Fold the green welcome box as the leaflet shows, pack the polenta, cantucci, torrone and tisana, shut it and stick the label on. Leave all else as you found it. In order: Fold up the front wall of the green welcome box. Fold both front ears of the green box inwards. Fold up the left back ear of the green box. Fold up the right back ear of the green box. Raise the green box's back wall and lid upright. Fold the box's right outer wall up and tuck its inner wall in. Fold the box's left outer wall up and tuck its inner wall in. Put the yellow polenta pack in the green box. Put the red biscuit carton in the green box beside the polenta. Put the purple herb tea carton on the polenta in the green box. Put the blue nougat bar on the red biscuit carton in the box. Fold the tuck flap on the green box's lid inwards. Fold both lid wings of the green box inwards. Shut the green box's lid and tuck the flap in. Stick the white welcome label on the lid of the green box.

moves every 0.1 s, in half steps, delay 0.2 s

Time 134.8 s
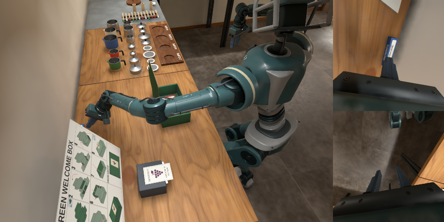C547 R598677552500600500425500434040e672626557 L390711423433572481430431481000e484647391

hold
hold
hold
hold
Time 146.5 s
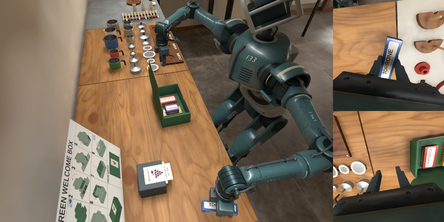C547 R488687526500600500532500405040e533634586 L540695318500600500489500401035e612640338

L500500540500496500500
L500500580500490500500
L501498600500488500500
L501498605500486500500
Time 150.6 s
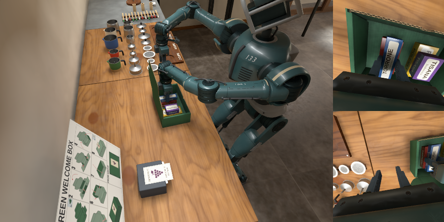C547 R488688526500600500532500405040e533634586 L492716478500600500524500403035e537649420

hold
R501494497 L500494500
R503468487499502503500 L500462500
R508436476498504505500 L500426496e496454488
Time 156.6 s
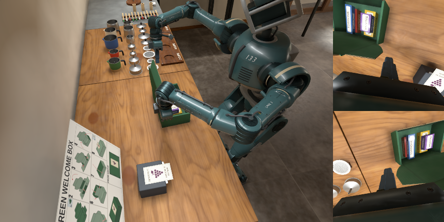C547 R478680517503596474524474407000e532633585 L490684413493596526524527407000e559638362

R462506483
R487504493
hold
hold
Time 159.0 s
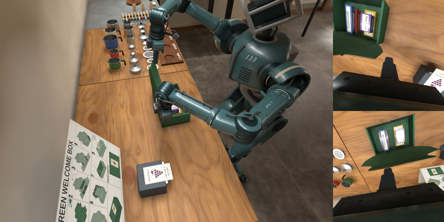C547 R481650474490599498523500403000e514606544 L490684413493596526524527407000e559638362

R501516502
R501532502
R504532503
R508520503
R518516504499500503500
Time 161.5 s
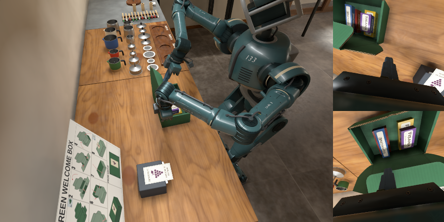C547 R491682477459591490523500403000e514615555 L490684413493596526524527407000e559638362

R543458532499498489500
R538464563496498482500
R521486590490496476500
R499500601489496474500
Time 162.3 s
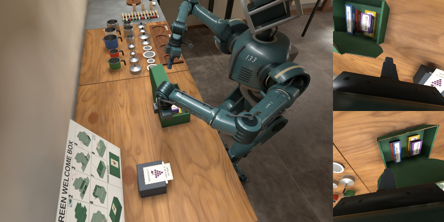C547 R497676500480596482526487404000e530625581 L490684413493596526524527407000e559639362

R433518563494498479500
R419520530496498482500
R411520496497498486500
R417518477499500489500
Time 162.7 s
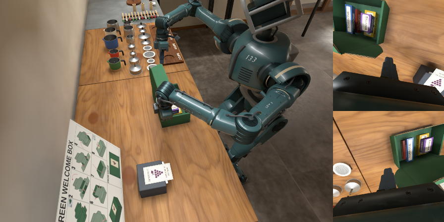C547 R485680516498597475525476406000e535631587 L490684413493596526524527407000e559638362

R434514475499500494500
R461506484
hold
hold
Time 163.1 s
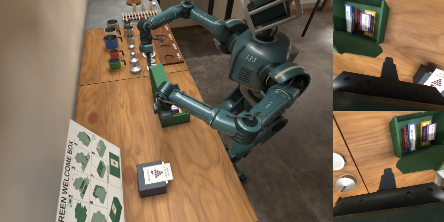C547 R468683514507596473523472407000e522629575 L490684413493596526524527407000e559638362

hold
R503498479 L496500520
R507496461e489486483 L495502538500502500500
R514498466 L503502537
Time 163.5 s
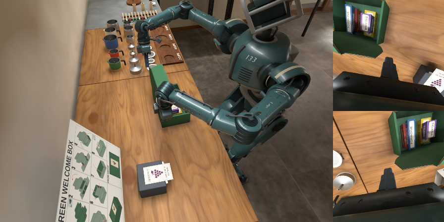C547 R466683513506596473523472407000e521629574 L490684413493596526524527407000e559638362

R521500483 L515502521
R530502492 L525502519
R536502491 L530504523
R544504489 L535504530
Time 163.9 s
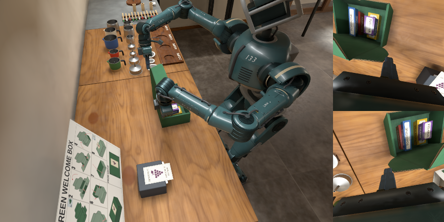C547 R468683508506596474523473406000e520627572 L491684418494596526523527406000e557638364

R550506484 L538506537e509496491
R548506476 L534508541
R543508470 L525508546
R534506461 L512506550
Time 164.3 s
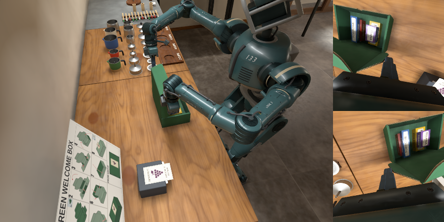C547 R477683507506596474523473406000e524628577 L498684424493596526523527406000e559638362

R523504453 L502504553
R513502449 L489502550
R503502452e479486470 L481502543
R498500470e487486479 L484502526
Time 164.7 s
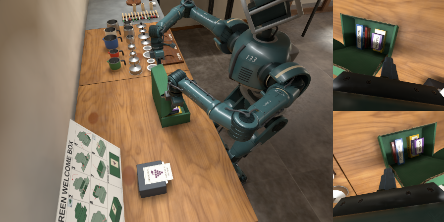C547 R485684499506596474523473407000e523627575 L501685434493596526523527406000e556638365

R499500494 L494502505
R498500523 L507500479
R495500547 L518498455500498500500e529498463
R487500564499506498500 L521498438502494499500e539496453
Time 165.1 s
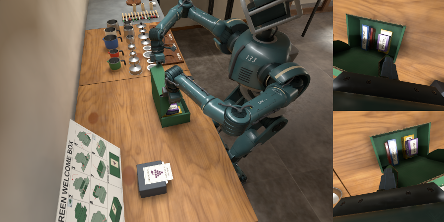C547 R485684493507596474523473407000e520625571 L499685439494596526523527407000e552638369

R482498572501514497500 L516498429503488496500
R473496572504522494500 L505496426501478493500
R460492563506528490500 L493494428499470489500
R444486526508536485500 L462488450498464483500
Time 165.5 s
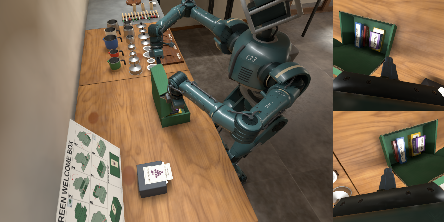C547 R483684505506596473518472406000e526628579 L502685427493596527528528408000e560638361

R433482491513542482500 L436480474497458477500
R434482475513540482500 L431480492497460477500
R446484478511534486500e454474431 L442482496497466481500
R469488487507520492500 L465490497497480490500
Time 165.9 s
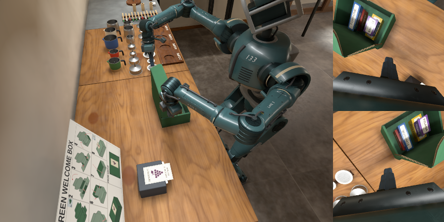C547 R474681513509597476495476403000e522626574 L497683416497597525550524417000e559636362

hold
L500500500
hold
hold
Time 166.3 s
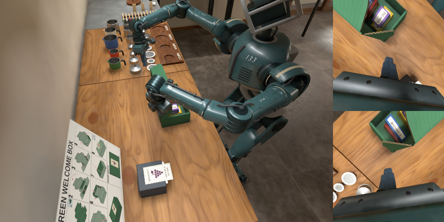C547 R464678509514597480473485405000e516623564 L487680415503597524568515428000e552635370

hold
R500500500500500500540 L500500500500500500540
R500500500500500500540 L500500500500500500540
R500500500500500500540 L500500500500500500540
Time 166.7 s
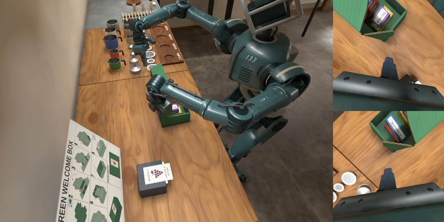C547 R464679509514597480474485405000e516623564 L487680415503597524568516428000e553635369

R500500500500500500540 L501500502500500500540
R500500500500500500540 L501500502500500500540
R500500500500500500540 L500500500500500500540
R500500500500500500540 L500500500500500500540
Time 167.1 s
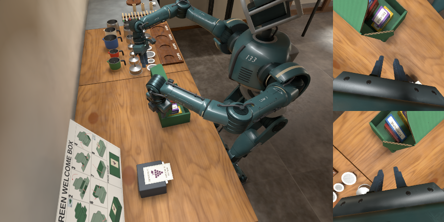C547 R464679509514597480473485405029e516623564 L487680415503597524568515428028e553634369

R500500500500500500533 L500500500500500500534
hold
hold
hold
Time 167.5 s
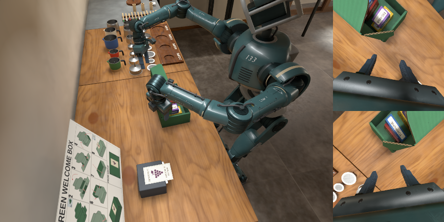C547 R464679509514597480473485405069e516623564 L487680415503597524568515428069e553634369

hold
R506502490 L499500512
R517502471 L501500533e493492513
R523500457498500501500 L502502548
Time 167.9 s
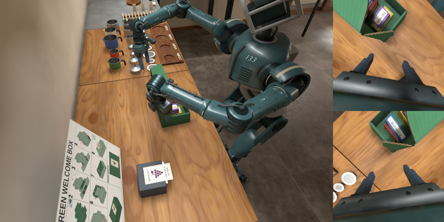C547 R464679509514597480473485405080e516623564 L487680416503597524568515428080e553634369

R526500453 L504500552
R526500453 L504500552
R526502453 L502500553
R524502454 L502502553501500502500
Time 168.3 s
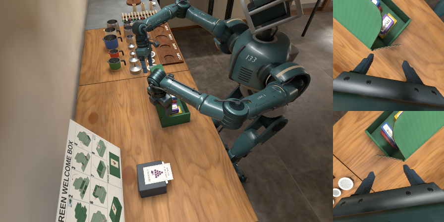C547 R469679500513597480474484405080e515622563 L488680426503597524568515428080e550634373

R524502454 L499502552
R521500453499498503500 L498502550
R521502456e496488482 L500502549499500503500
R525506465498500505500 L508508543498500505500e496490513
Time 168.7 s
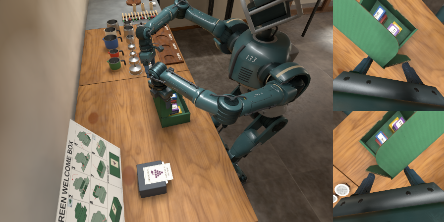C547 R474679490513597480474484405080e514621560 L488680437502597524568516428080e547634379

R534512479497500508500 L521514534498500510500e501494497
R539522494495500512500 L533522526497500513500e510504479
R542532504495500516500 L540532518498500514500e514506470
R540538509496500518500 L540540513496500515500
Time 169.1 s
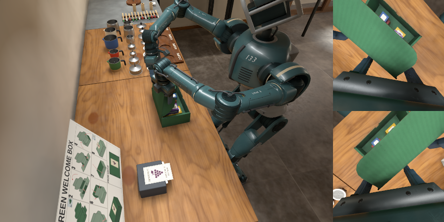C547 R480680484509597480475483405080e514619558 L490682445498598522567518428081e545632382

R536544509495500516500 L538546510497500517500
R529548508493500517500 L535554507496502518500
R522552509494500519500 L528556502495502516500
R513550518496500518500 L522556491495500516500
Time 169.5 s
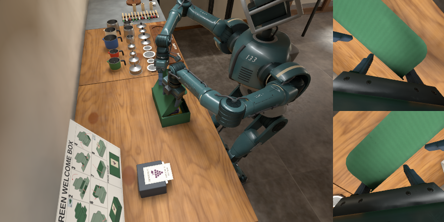C547 R489690486496597476478476406080e518621566 L499690448484597520564525428081e548634376

R504546530496500515500 L519552475495500516500
R496544533495500516500e524538539 L514550466495502516500
R494548528494500519500e521542534 L507552470495502516500e515518477
R493538517496500515500e513530521 L502544477495500512500e509514487
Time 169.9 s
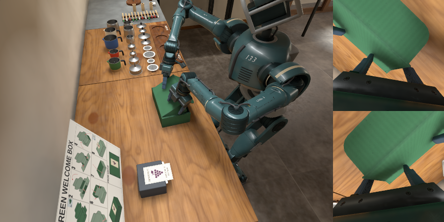C547 R492700490483595473481470407080e521626573 L503701445471594517560532427081e551638371

R495518507 L499526485e503506496
R496488502502500495500 L497494490499498494500
R497450504506502481500 L498454492502498481500
R494428501509502473500 L493428495504500473500
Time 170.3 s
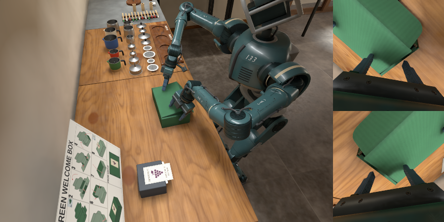C547 R491706494476592470484466407080e524633578 L504707442465592516558535426081e554640367

R487426496506500472500 L485424496504500473500
R485426492504500478500 L470444495504500478500
R487418493503500487500e495464480 L458470492503500487500
R495412489504502494500 L446488487501500493500
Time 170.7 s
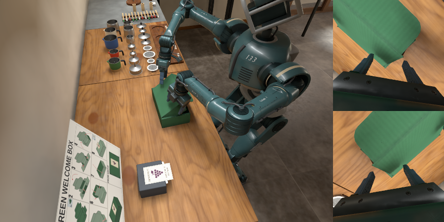C547 R488692493493596475478474406080e523627575 L502693441482597519563526427080e554635368

R498404483504508494500 L438492484500500496500
R507426470506522490500 L434498484503502496500e479506530
R522462451511542490500 L432506485505506497500e483508529
R533492441514554488500 L441518489511514504500e486522521
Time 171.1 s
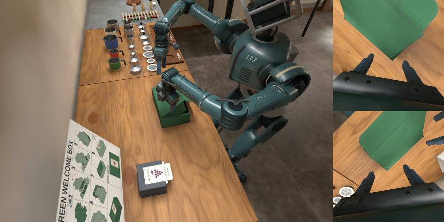C547 R487672490498597477472478407080e522619571 L490690438488597520565523427080e550635373

R538504438516558487500e479456426 L458536496517522512500
R538508438516558487500e480456420 L472548503521528514500
R540508437514558488500e484462419 L484552504521532516500
R540510437514558488500e488470419 L489552505522532518500
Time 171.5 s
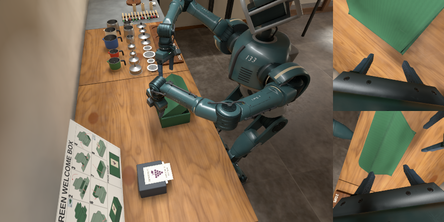C547 R494670479500599488441490420080e517610557 L479694437488595529556530423080e547640377

R540510437514558488500e491476415 L491550504522530518500
R538508441513554489500e495480422 L493544504519526515500
R533506450511548490500 L493536504515522513500
R523504466508534494500 L496524504511516508500
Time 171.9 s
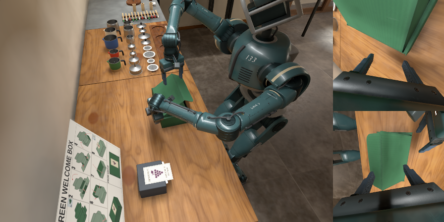C547 R504672464507600500410506457080e514603538 L476707437486586549530551419080e549652374

L499512503504508504500
hold
hold
hold
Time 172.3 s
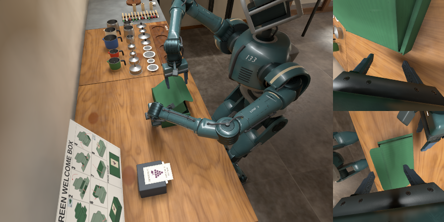C547 R507673458511599503404512476080e514601528 L476711438486582556520557421080e550659375

R504520500499500503494 L506504499500498500460
R508540503497500508500 L514508502500498500460
R508548503496500511500 L517510503500500500460
R508546503496498511500 L516508501500500500460
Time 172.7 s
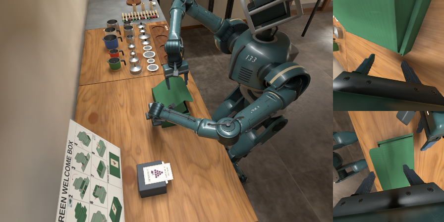C547 R508676458510599502403510476074e514601528 L477712438486582556520557421070e551659374

R508544503498498510500 L516510501500500500460
R508542503498500510500 L514510502500500500460
R503538501496500513500e504494489 L509506500500500500462
R497534499495500516500
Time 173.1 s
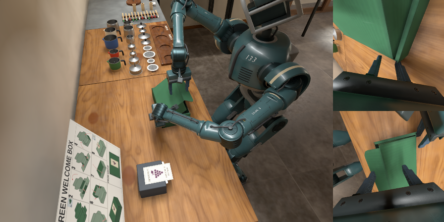C547 R510686459502600501403502475074e513602528 L480714439486582556520557421034e553660372

R487530497496500511500
R479532495
R477532494503500496500
R479530495
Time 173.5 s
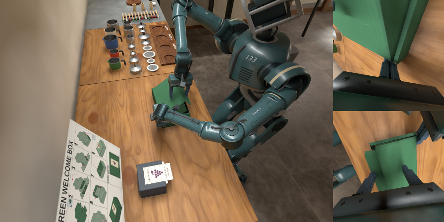C547 R509693459494600498403493476074e513602526 L481714438486582555520557421000e553660371

R487530497498500510500 L501500502
R500532500494500523500e503496487
R510526502494500519500e500502496
R514518502496500506500e494512501 L497498499
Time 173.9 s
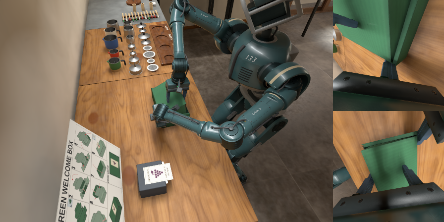C547 R506700458491600498403490476075e511606523 L481714438486582555520557421000e553660371

R518510504503500487500 L483492488
R521508507507498474500 L471482474
R521514507507500470500 L484466459
R521520507508500471500 L502450450
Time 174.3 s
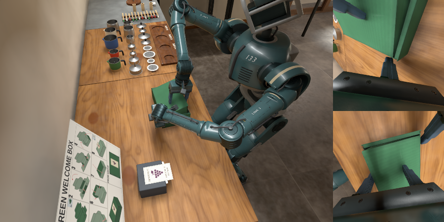C547 R508702459487599497404487476075e510607523 L479713437486582556520557421000e553660372

R518524504506500477500 L509450451
R513526504505500484500 L510462462
R509520504 L505480479
R506508504 L501492493
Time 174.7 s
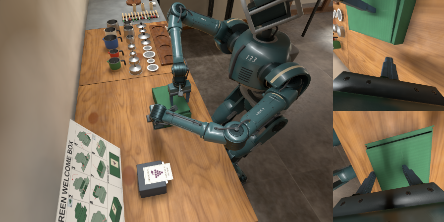C547 R511705459505600501403505476074e507613524 L479703427485582556520557421000e555656367

R506486504
R505468502
R502460499
R502464499
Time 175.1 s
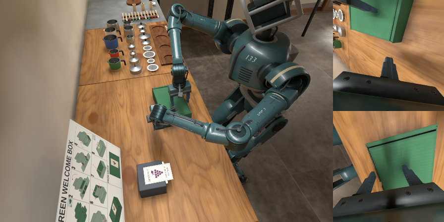C547 R512705460507600502403507476074e507614524 L479702425486582556520557421000e556655366

R501478502
R500492500499500498500
hold
hold
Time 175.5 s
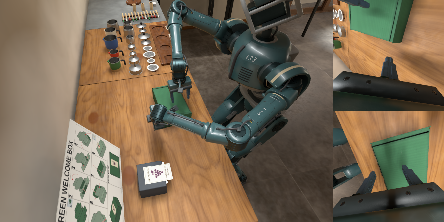C547 R512698460508600502403508475074e508611526 L479702425486582556520557421000e556655366

hold
R500492500e503486496 L500492500e500486500
R500476500e503472496 L500476500e500470500
R500460500e502462499 L500460500e500460500
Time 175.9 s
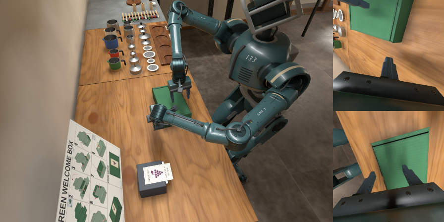C547 R512698460509600502403509475074e508612526 L479702425486582556520557421000e556655366

R501450502e502456504 L500450500e500456500
R500448500e501454502 L500448500e500454500
R500454500e500456500 L500454500e500454500
R500460500e499458498 L500460500e500458500
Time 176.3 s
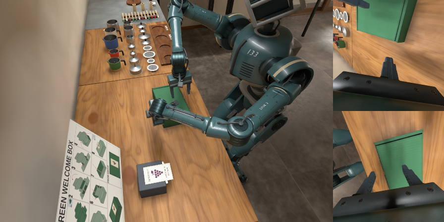C547 R512689460508600502403509475074e509604526 L479692425486582556520557421000e556647366

R500460500e499458498 L500460500e500458500
R500462500e499458498 L500460500e500458500
R500470500e498462496 L500468500e500462500
R500486500e498480496
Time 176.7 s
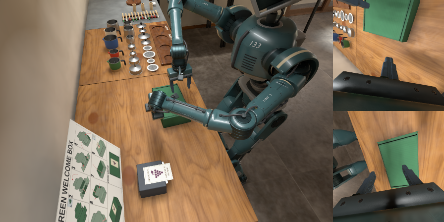C547 R512680460508600502403509475074e509594526 L479683425486582556520557421000e556638366

R500496500 L500498500
hold
R500498500
hold
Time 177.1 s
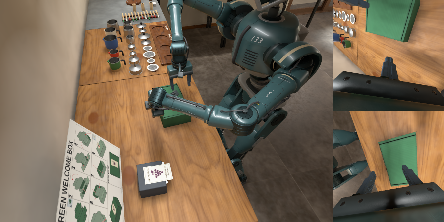C547 R512677460508600502403509475074e508589526 L479680425486582556520557421000e556633366

hold
L500500500
L502502504504500500500
L505504506511500499500
L506506508518500500500
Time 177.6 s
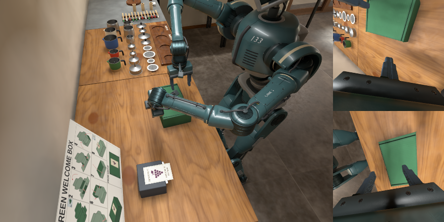C547 R512677460508600502403509475074e508589526 L479680425486582556520558421000e556633366

L506508508522498500500e515540495
L507508505527498500500e522552496
L508510503530496503500e528556493
L509510496536492504500e535558489
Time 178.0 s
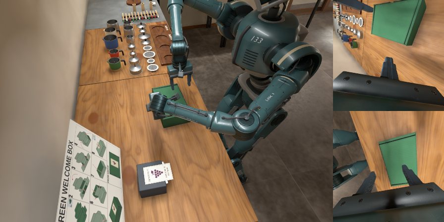C547 R512677460508600502403509475074e508589526 L480681427485573567521568430000e558638365

L509510487538490505500e545566491
L507512474538486505500e553568494
L509516460537480506500e557566494
L511518445536476509500e566564494
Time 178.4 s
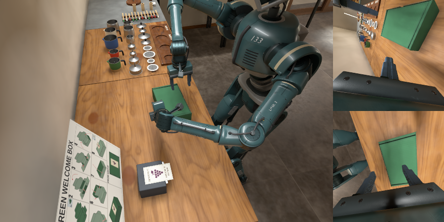C547 R512677460508600502403509475074e508589526 L482684425478552582521585452000e566651363

L514522430534474510500e572562496
L517528418530470510500e577556497
L522532406525466510500e580550498
L530532398521466510500e582542499
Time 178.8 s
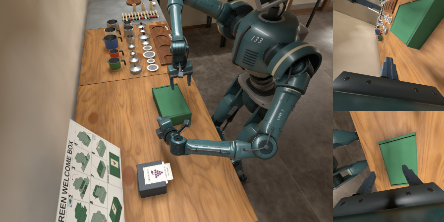C547 R512677460508600502403509475074e508589526 L485688412460528587522595479000e580665362

L536534393515464508500e580534500
L540534393511466508500
L546534396506466508500
L548530400503468505500
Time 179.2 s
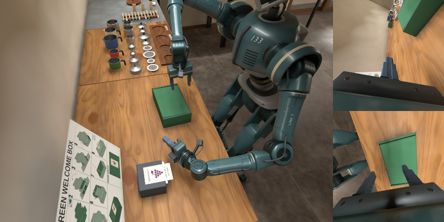C547 R512677460508600502403509475074e508589526 L492695390437513576518598498000e597674361

L549526406502472504500
L546520417499474503500
L541518430497478504500
L535512445496484502500
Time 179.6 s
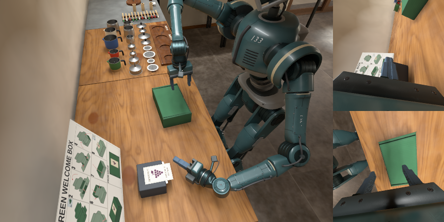C547 R512677460508600502403509475074e508589526 L503701368421509560514599503000e613677361

L528508457498488501500
L518504473498492501500
L510504488
L503500496500498500500
